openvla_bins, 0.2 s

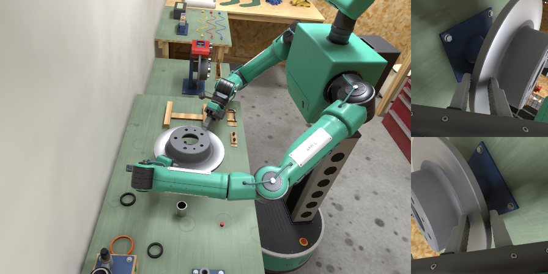R -3 -22 1251, -42 90 -5, 26 18 95, 31. L -119 121 1074, 31 1 95, 34 -94 -10, 26. Base. Camera 942, 8 -74 -67

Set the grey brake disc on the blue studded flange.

126 139 138 129 129 129 2 125 139 138 129 129 128 1 128 128 128
